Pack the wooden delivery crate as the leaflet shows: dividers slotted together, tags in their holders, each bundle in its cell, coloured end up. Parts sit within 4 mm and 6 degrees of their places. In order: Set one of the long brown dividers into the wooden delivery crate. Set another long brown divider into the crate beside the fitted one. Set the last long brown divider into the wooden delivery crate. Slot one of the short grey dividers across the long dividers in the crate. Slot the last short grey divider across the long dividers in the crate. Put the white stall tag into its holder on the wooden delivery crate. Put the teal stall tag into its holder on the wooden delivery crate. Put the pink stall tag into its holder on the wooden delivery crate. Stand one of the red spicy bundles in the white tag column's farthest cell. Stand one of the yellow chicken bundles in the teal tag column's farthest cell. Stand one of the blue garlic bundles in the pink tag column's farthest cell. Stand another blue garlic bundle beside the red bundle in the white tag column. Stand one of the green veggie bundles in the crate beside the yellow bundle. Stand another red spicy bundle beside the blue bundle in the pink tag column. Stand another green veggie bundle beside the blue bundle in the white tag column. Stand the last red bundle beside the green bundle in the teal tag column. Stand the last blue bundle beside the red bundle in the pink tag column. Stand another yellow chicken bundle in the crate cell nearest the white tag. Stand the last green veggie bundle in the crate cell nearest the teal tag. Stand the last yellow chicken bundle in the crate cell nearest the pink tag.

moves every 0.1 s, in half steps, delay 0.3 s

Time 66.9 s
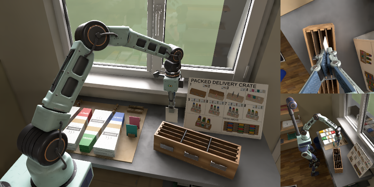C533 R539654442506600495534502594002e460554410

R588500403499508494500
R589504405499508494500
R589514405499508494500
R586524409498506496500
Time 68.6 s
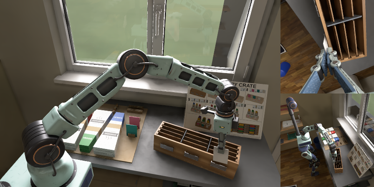C533 R583670394512599492547501589002e492572394

R502512501
R500512500
R499510502
R499506502503500502500
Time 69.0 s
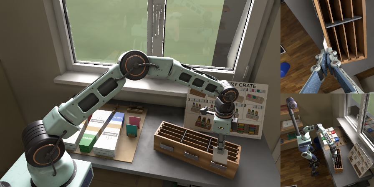C533 R583672395512599492546501589002e492573395

R501506498505500509500
R505506496507500513500
R508506496507500513500
R508506496507500511500
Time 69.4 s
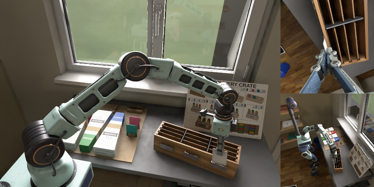C533 R583674395511599493546501589002e493574395

R505508496505500509500
R504510498
R501512498
R500510500
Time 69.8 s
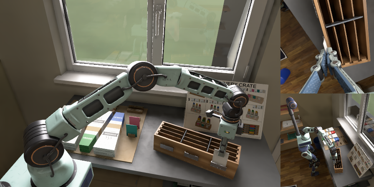C533 R585675394502600498546501589002e499580390

R500510500
R500512500
hold
hold
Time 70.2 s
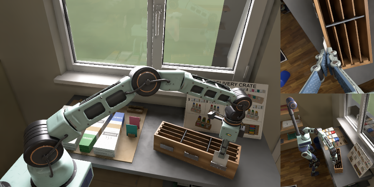C533 R585677394500600499546501589002e501583389

R500500500
hold
R500500500500500500510
R500500500500500500508
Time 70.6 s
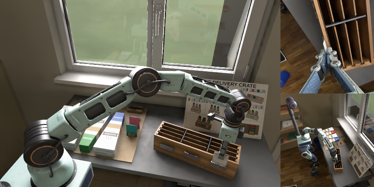C533 R585679394500600499546501589002e501584389

hold
hold
hold
hold
R500472500
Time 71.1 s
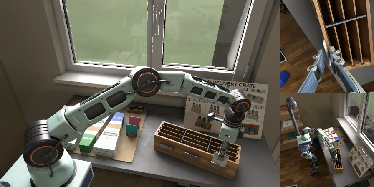C533 R585679394500600499546501589014e501584389

R495442504
R470422519500498500500
R442422539499496502500e444430530
R418438553499494502500
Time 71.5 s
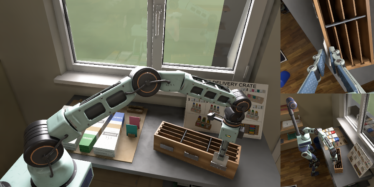C533 R585677394500600499546501589014e501583389

R403458564499492502505
R397474564499492502500
R396482566499492502509
R392488568499490502500
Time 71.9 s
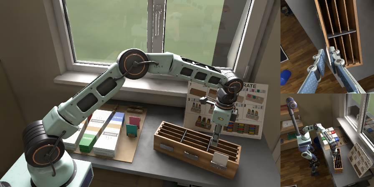C533 R574661402500600499544501590014e489568394

R393492566499490502506
R391496565499490502500
R393500563500490503506
R393504563500490503500
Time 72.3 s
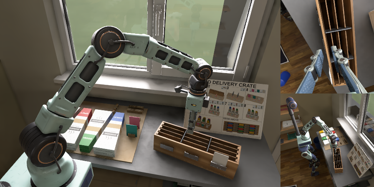C533 R551657416501600499538501592025e471554399

R393508563499492502505
R390510564499492502500
R391514562502492501500
R394522562502492501500
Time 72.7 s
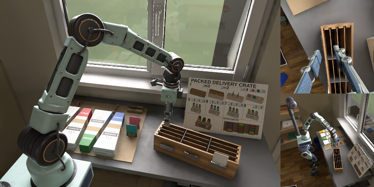C533 R528657430500600499531501595036e456546401

R395530560500492500500
R403544556499494502500
R416556549500496503500
R450558529502498501500
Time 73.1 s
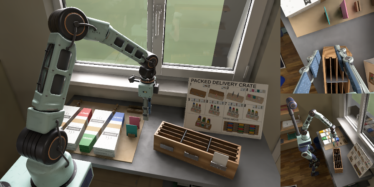C533 R504660444501600499525501597041e444543402

R483548509
R497528500
R500510500
hold
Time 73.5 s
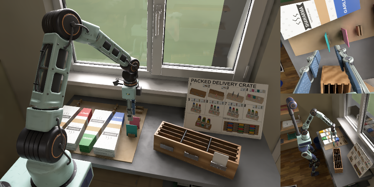C533 R487671455501600499522501597041e439545408

hold
R503524500500500500483
R503548500
R500554500
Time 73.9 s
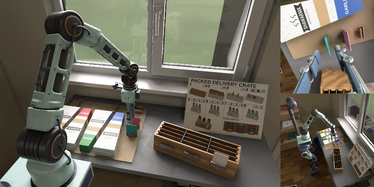C533 R487675455501600499522501598041e440547410

R500546500
R500538500
R500530500
R500516500
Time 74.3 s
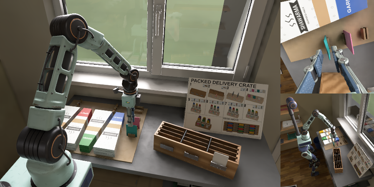C533 R487683455500600499522501598024e442550414

hold
hold
R500500500500500500476
hold
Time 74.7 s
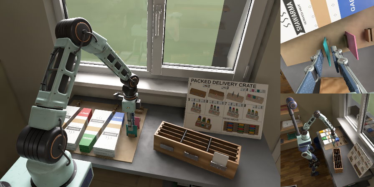C533 R487690455501600499522501598024e444554417

hold
hold
hold
hold
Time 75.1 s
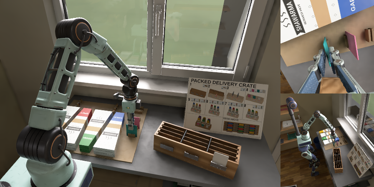C533 R487690455501600499522501598005e444554417

R500470500
R504440498
R525416481500502500500
R550408465498504499500
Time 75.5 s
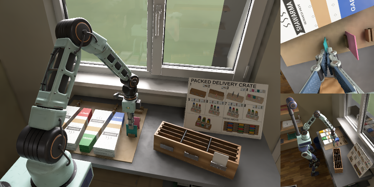C533 R487689455501600499522501598002e444554417

R571412451497506498500
R584426444496508495500
R595438440496508495500
R599448438496510495500
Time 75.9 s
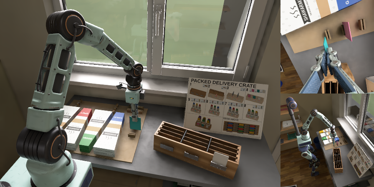C533 R494671450501600499524500597002e442546408

R604456434496512495500
R604466434496512492500
R604480434496512492500
R608490432498512493500
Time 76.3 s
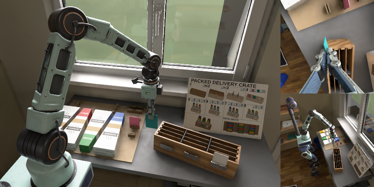C533 R515657436505600497531501595002e446542401

R607506434498512493500
R604520434499512492500
R589546440501510493500
R571566451499508494500
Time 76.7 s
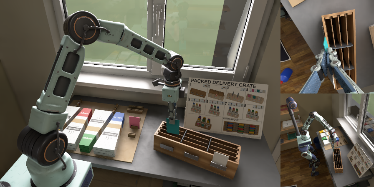C533 R538653421508599494540502592002e455545399

R541568473
R513556493500502497500
R499530502
R496510502
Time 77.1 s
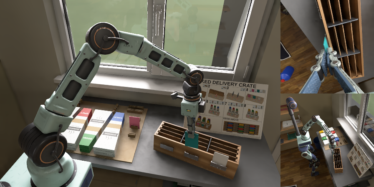C533 R555664409511599492546502589002e469553401

hold
hold
hold
R503504502
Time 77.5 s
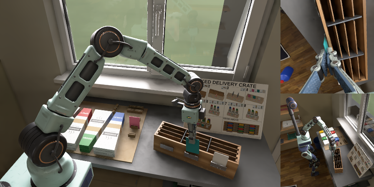C533 R556670408512599492547501588002e472557402

R505508504
R504510505
R500510503501500498500
R502510501
R502510501
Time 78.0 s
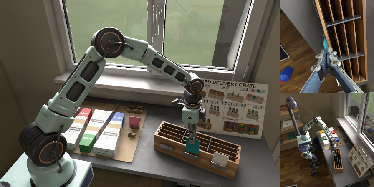C533 R556671409512599492547501589002e473557402

R499512502502500501500
R496510502502500504500
R500506500504500508500
R507504498506500512500
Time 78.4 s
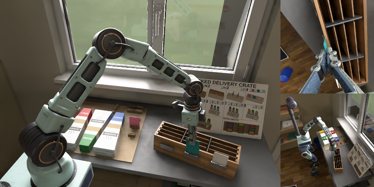C533 R556673409512599493546501589002e473558403

R509506495507500513500
R508506496507500511500
R508504496507500508500
R505508496
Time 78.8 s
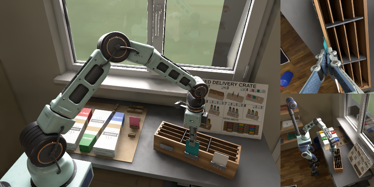C533 R557675409505600496546501589002e477560401

R501510498
R500512500
R501512498
R501512498
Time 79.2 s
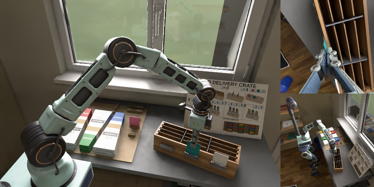C533 R558676408500600500546500589002e482563398

R500510500
hold
R500500500499500502500
hold
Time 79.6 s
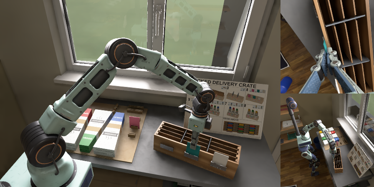C533 R558679408501600500546500589002e483564399

hold
R500500500500500500510
R500500500500500500508
hold
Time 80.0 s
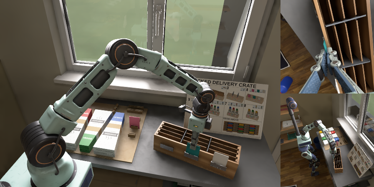C533 R558679408500600499546501589002e483565399

hold
hold
hold
hold
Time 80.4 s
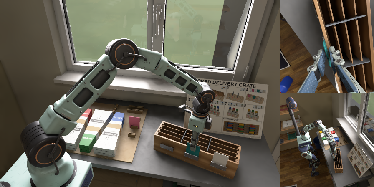C533 R558679408500600499546501589014e483565399

R500470500
R496438505
R472420526500496500500
R444424550500494500504
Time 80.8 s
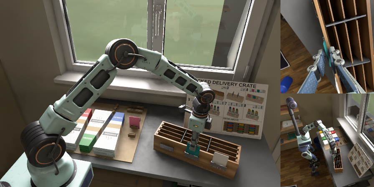C533 R558679408500600499546501589014e483565399

R422440571500492500500
R411460583498490499507
R407478587497488500500
R403486589499488502507
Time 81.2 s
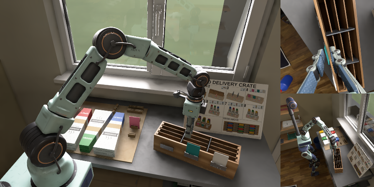C533 R550662416501600500544500590018e474556398

R403492589500488503500
R402498591500488503507
R404506588499488502500
R403514589499488502506
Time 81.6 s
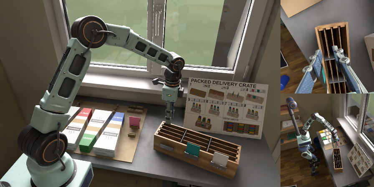C533 R530658435501600499536500593031e460549402

R405520586502490501500
R405528586502490501500
R413544577500492500500
R424558568502492501500
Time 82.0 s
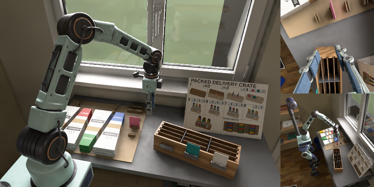C533 R509659455501600499528501596042e449547407

R452560542
R483550515502498501500
R497530500
hold
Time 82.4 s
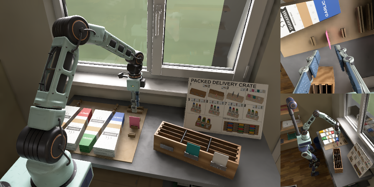C533 R492670471501600499522501598042e443552415

R500500500
hold
R502504501500500500482
R502524501
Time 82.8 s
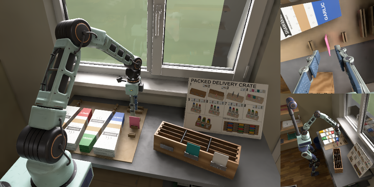C533 R491675471500600499521501598042e443555418

R502544501
R500552500
R500546500
R498538499
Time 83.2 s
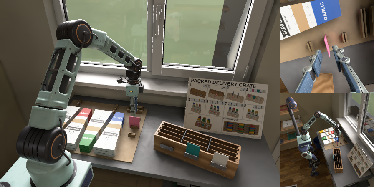C533 R491679472500600499521501598025e444556419

R500530500
R500516500
hold
hold
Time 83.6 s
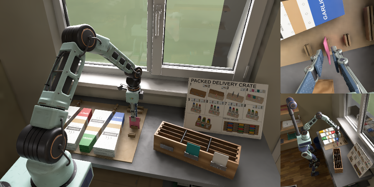C533 R491688471500600499521501598024e446561423

R500500500500500500476
hold
hold
hold
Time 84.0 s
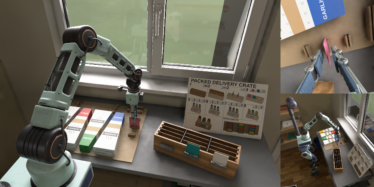C533 R491690471500600499521501598024e446561424

hold
hold
hold
hold
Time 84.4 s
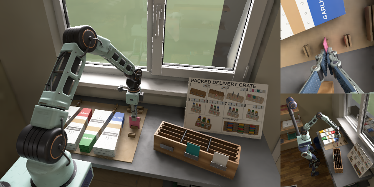C533 R491690471500600499521501598002e446562424

R500474500
R502446497
R516424482500504497500
R533416460497506498500
R548422441497508498500
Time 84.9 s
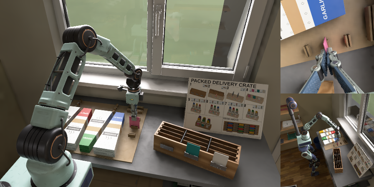C533 R491688472500600499521501598002e446560423

R560434430496510495500
R564442423495512494500
R567450417495512494500
R569458414495514494500
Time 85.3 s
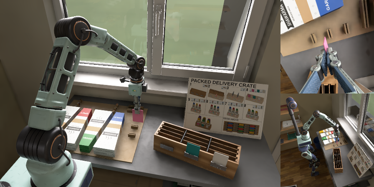C533 R497671464502600498525501597002e444551414

R570468413495514494500
R573482410498516493500
R570500410499516492500
R558530426498512493500
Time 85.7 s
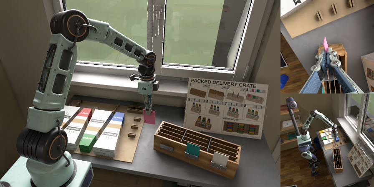C533 R511659446507600496534502594002e445545405

R545556446498510493500
R525560471
R507548491
R498526499
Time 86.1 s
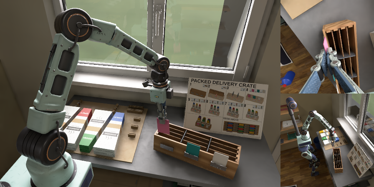C533 R526660427511599494545501590002e450544401

hold
hold
hold
R500502503
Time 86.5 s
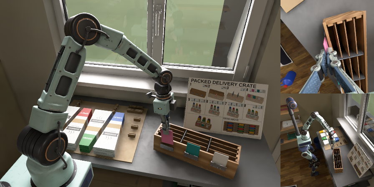C533 R529670423512599492547501589002e454547404

R501504506
R501508508
R501510506502500501500
R500510503
R500510500
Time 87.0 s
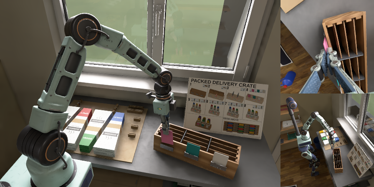C533 R529670424512599493546501589002e455548405

R499510502502500501500
R499508502502500504500
R503506500504500508500
R504506498507500511500
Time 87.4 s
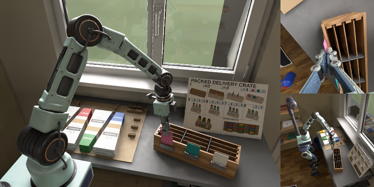C533 R529672424512599493547501589002e456549405

R507506498509500512500
R507504498506500512500
R504506498505500509500
R501508498504500505500
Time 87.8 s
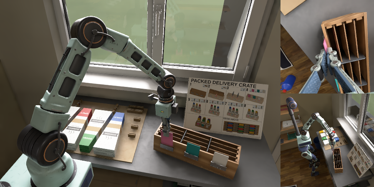C533 R530674424507600496547500588002e459550404

R500512500
R500514500
R500512500
R500510500
